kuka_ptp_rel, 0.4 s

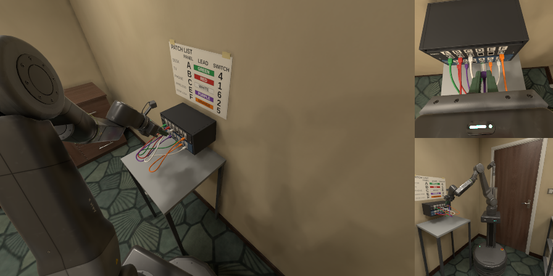R joints 52 33 96 -52 43 -83, 272 -527 238, -23 -58 -78, -93 37 0, 12. Torso joints 520. Base. Head -67 42. Camera -137 -79 718, 29 -69 -67, -92 -38 0

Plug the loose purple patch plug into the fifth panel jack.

PTP_REL {A1 5.59, A2 1.82, A3 6.75, A4 -19.01, A5 -9.07, A6 12.22}
GRIP(6.0)
